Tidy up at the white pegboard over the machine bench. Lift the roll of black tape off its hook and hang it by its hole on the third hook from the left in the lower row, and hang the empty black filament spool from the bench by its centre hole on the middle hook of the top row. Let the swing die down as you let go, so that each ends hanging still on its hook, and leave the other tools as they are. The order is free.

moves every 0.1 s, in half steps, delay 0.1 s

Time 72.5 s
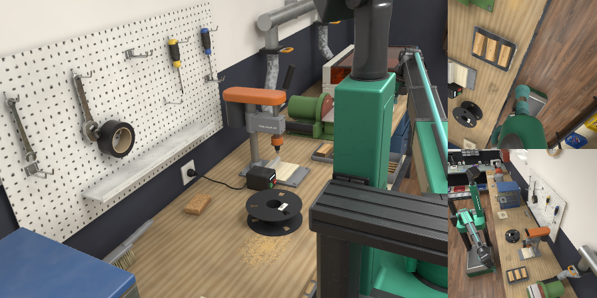C526 R656657636483597515598516508040e658614605

hold
R494498498503498499500
R488496493503494499500
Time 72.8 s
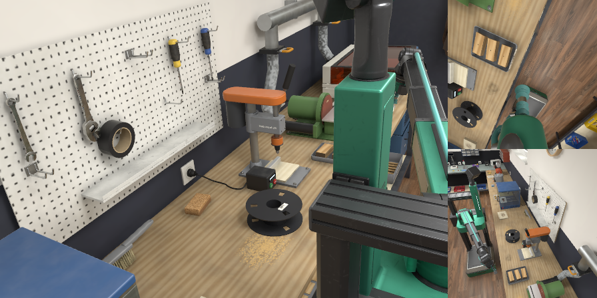C526 R656657636483597516598516509040e658614604

R471490487508488496500
R454484481513480494500
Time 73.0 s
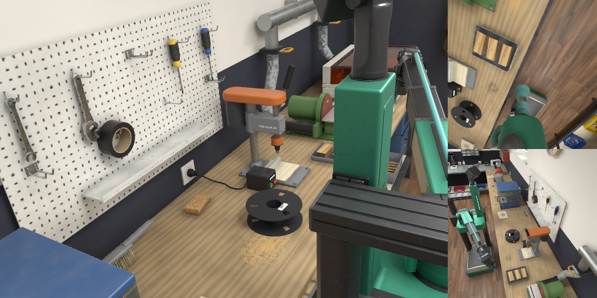C526 R654656635483597517598515512040e656613603

R439478474518474492500
R432474471521470490500
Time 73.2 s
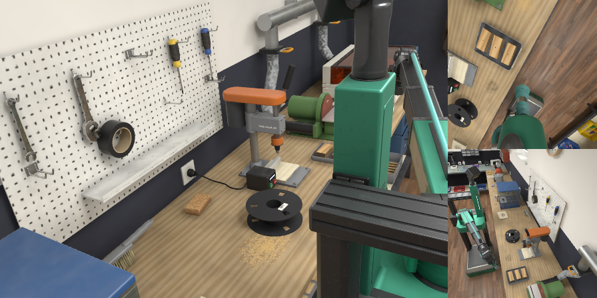C526 R646653631484596523596510525040e650612598

R426472469521468489500
R424472468522468487500
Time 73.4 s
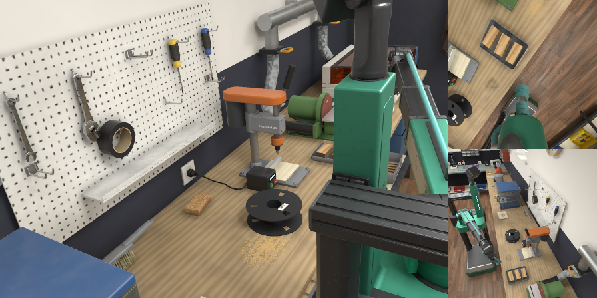C526 R638650628486595528593503536040e642610592

R426474469520468486500
R426474469520468486500
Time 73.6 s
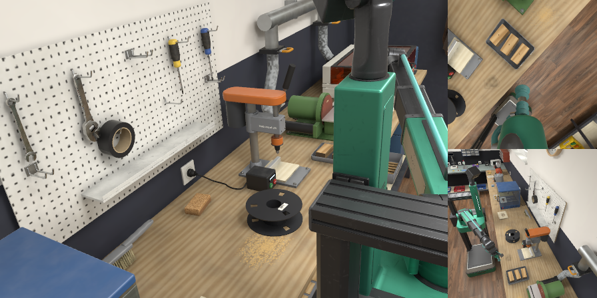C526 R633648626487594533590498544040e635609586

R426472469521468484500
R426474469519470483500
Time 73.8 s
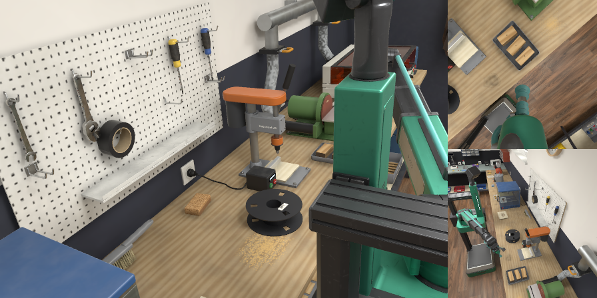C526 R625646622488592538584489553040e628607580

R424474468519470483500
R426474469519470483500
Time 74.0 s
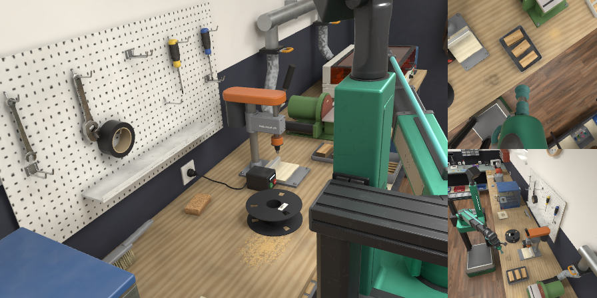C526 R618643619489590543577481561040e621606574

R422472467517468483500
R422474467515468482500
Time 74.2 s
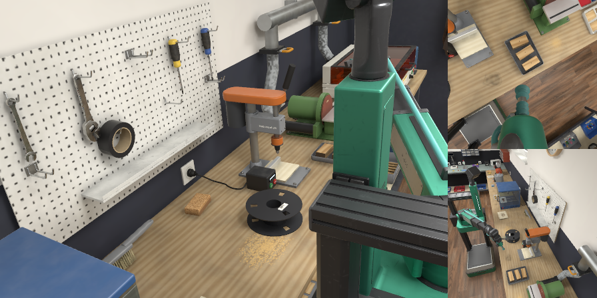C526 R608639614489587548566470569040e614605568

R424474468515470482500
R422476467515468482500
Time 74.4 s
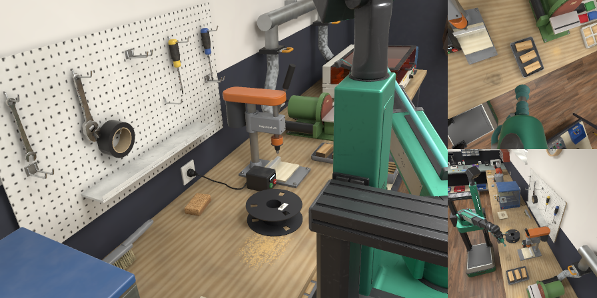C526 R602638612489586551558464573040e607603563

R421476467513468481500
R421476467511468481500
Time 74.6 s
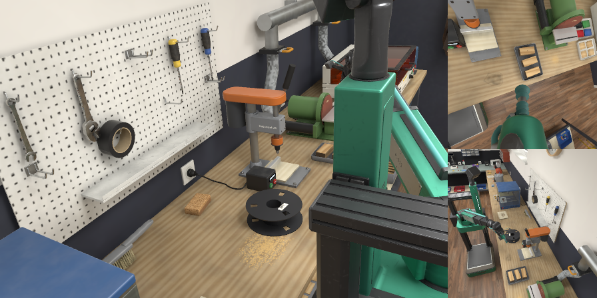C526 R594635608489584554547457577040e600602559

R419476466511466481500
R417476465509464482500
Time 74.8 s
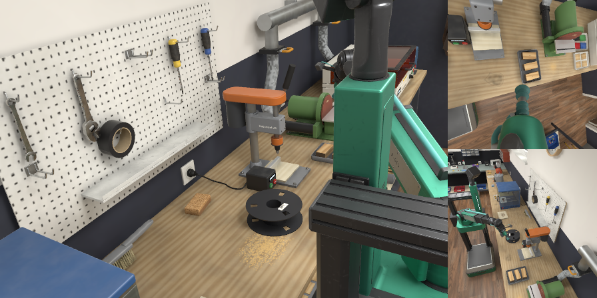C526 R583632604488582556531449580040e594601554

R419478466508466484500
R419478466508466484500
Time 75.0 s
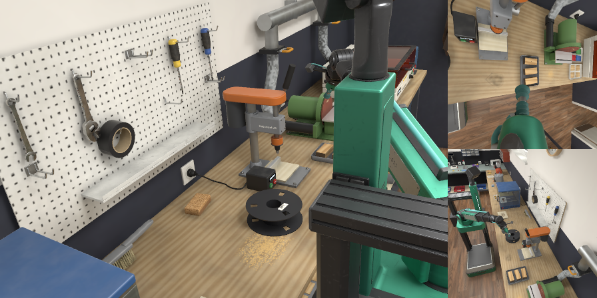C526 R575630600486581557518446582040e587599551

R419480466506464483500
R417480465506464483500
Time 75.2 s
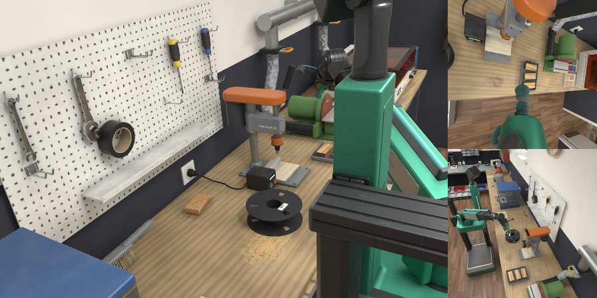C526 R569628597485581557507443582040e581598547

R419480466505464485500
R417480465505462487500
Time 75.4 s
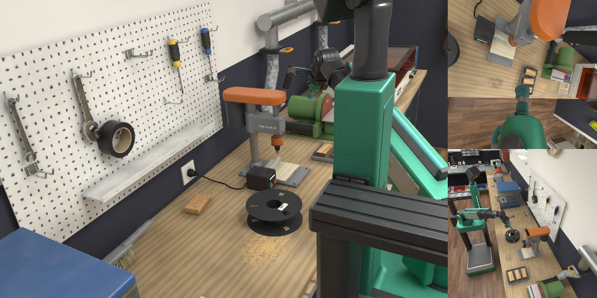C526 R558626593481580556491441580040e575596544

R417480465505462487500
R417482465505462487500
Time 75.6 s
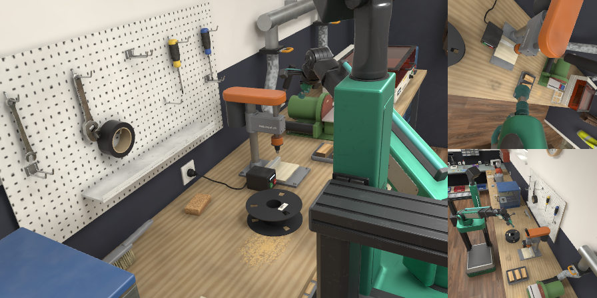C526 R550624589478580555477441577040e569595541

R419484466505464487500
R419484466505462487500
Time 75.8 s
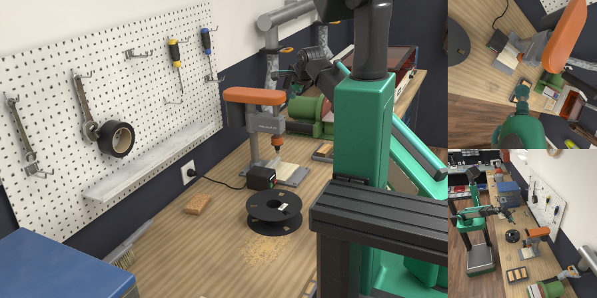C526 R541622585474581554464441572040e564593539

R417482465505462487500
R417482465507462488500
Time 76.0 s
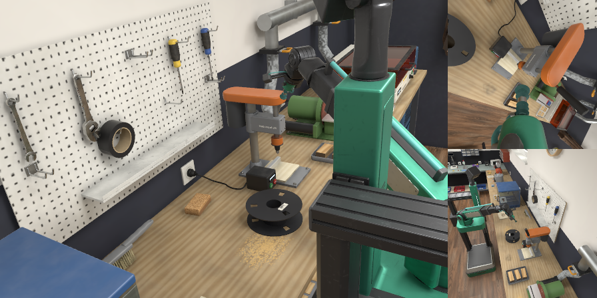C526 R535621583472581552455441567040e558591537

R417482465507464486500
R417484465507464486500
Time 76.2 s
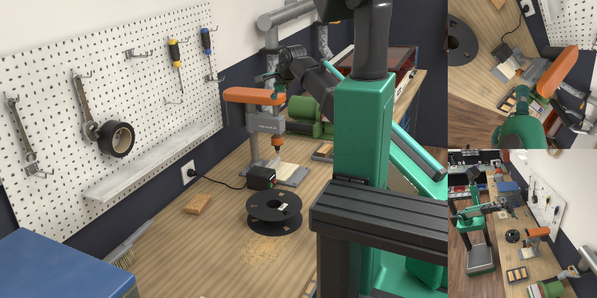C526 R526619579469581550444442559040e552590534

R419484466509464488500
R417484465509462488500
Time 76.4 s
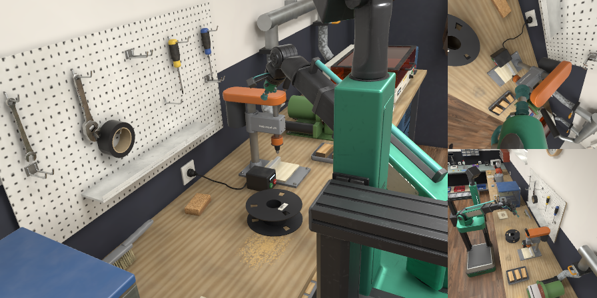C526 R518617575467581549434443549040e545588532

R419484464509464486500
R419484466509464486500
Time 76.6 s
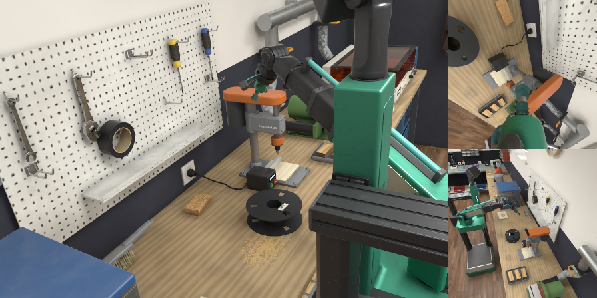C526 R507615571464581547424446535040e539587530

R417486465509464486500
R415486465511464487500
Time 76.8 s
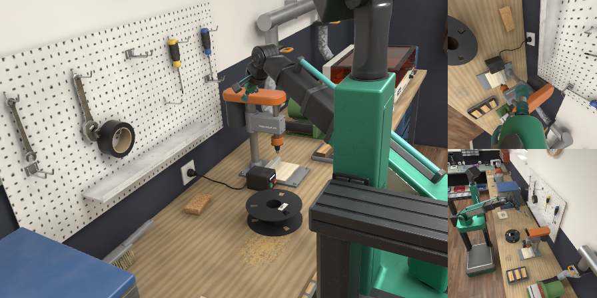C526 R499614567462581545417449523040e532585528

R419486466511464487500
R418484463511464487500
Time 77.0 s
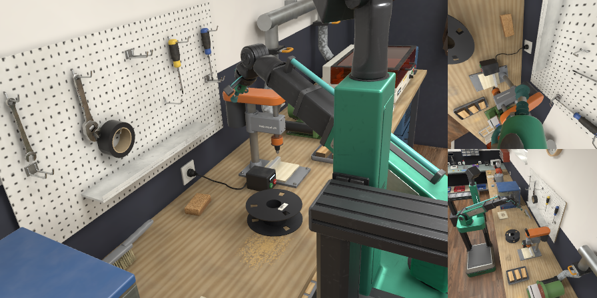C526 R490612563460581543413452510040e526584525

R417486465511464487500
R415486465511464487500
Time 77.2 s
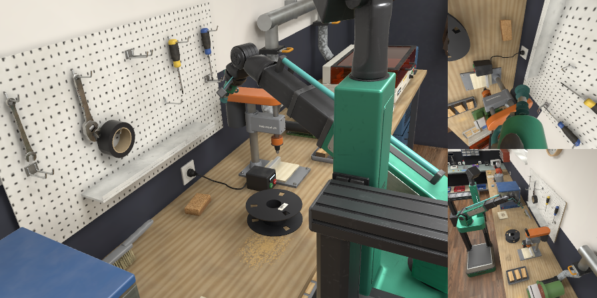C526 R484611560459581542411455500040e519582523

R417488465511464487500
R417486465511464487500
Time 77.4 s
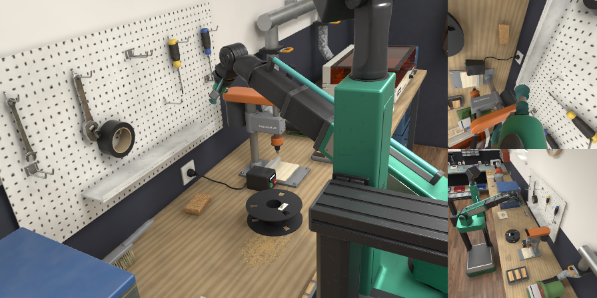C526 R473610556458581539409461484040e512581521

R419486466511466487500
R417486465511464487500
